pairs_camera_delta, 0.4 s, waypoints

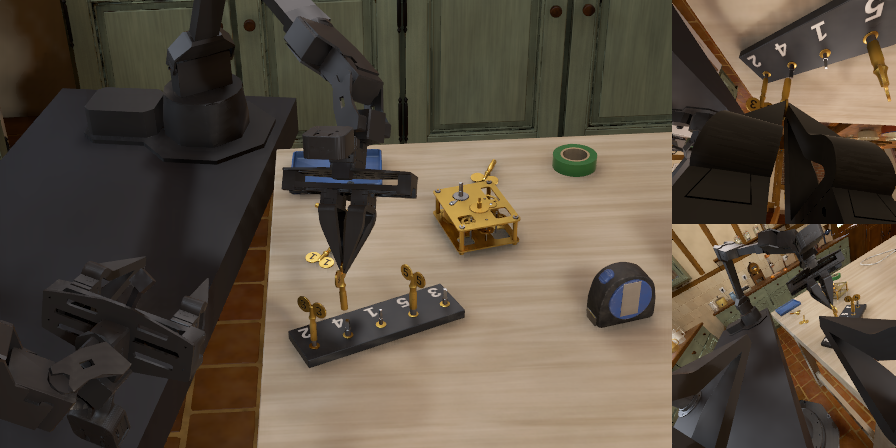R -159 54 1061, 34 -41 84, 93 30 -23, 66. L 9 43 1242, -8 99 -9, 95 5 -30, 1. Camera 804, -4 -84 -54

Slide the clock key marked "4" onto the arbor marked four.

R: position x=+0 y=+0 z=+0 rotation rx=+0.1 ry=+0.0 rz=+0.0 | L: position x=+1 y=+7 z=+3 rotation rx=+0.3 ry=-0.3 rz=+0.0 grip=-1
